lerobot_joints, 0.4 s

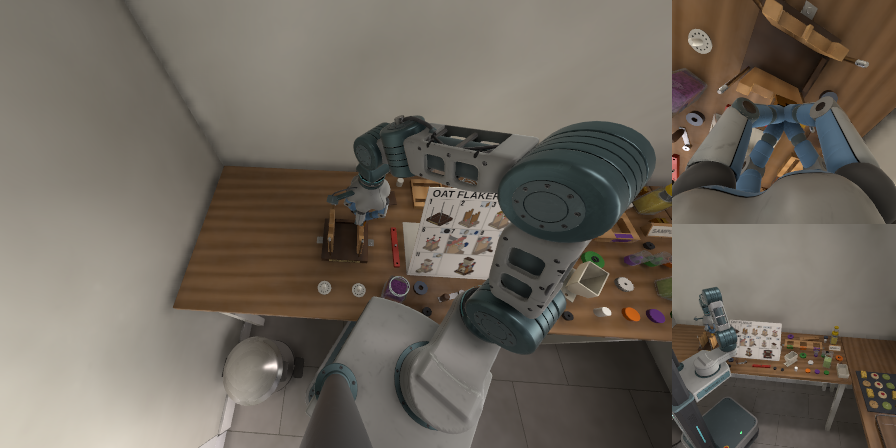R joints 6 -80 16 110 0 54 61, 329 329 157, 0 0 -100, 98 22 0, 0, tips 0 -9 155, 10 0 156, 0 10 155, -10 0 156. Torso joints 585. Base. Head 34 62. Camera -7 199 758, 39 26 -88, 56 -83 0
{"j1.pos": 6.2, "j2.pos": -79.6, "j3.pos": 16.5, "j4.pos": 109.6, "j5.pos": 0.2, "j6.pos": 53.7, "j7.pos": 60.7, "grip.pos": 0, "thumb_x.pos": 0.0, "thumb_y.pos": -8.8, "thumb_z.pos": 155.3, "index_x.pos": 10.4, "index_y.pos": 0.0, "index_z.pos": 155.5, "middle_x.pos": 0.0, "middle_y.pos": 9.9, "middle_z.pos": 155.1, "ring_x.pos": -10.3, "ring_y.pos": 0.0, "ring_z.pos": 155.6, "t1.pos": 585.0, "forward.pos": 0.0, "left.pos": 0.0, "turn_left.pos": 0.0, "pan.pos": 33.9, "tilt.pos": 61.9}

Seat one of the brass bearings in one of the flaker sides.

{"j1.pos": 6.2, "j2.pos": -79.7, "j3.pos": 18.9, "j4.pos": 111.0, "j5.pos": 0.1, "j6.pos": 50.1, "j7.pos": 60.8, "grip.pos": 0, "thumb_x.pos": 0.0, "thumb_y.pos": -0.4, "thumb_z.pos": 150.8, "index_x.pos": -5.1, "index_y.pos": 0.0, "index_z.pos": 146.5, "middle_x.pos": 0.0, "middle_y.pos": -5.0, "middle_z.pos": 146.6, "ring_x.pos": 5.6, "ring_y.pos": 0.0, "ring_z.pos": 146.7, "t1.pos": 584.6, "forward.pos": 0.0, "left.pos": 0.0, "turn_left.pos": 0.0, "pan.pos": 33.9, "tilt.pos": 61.9}
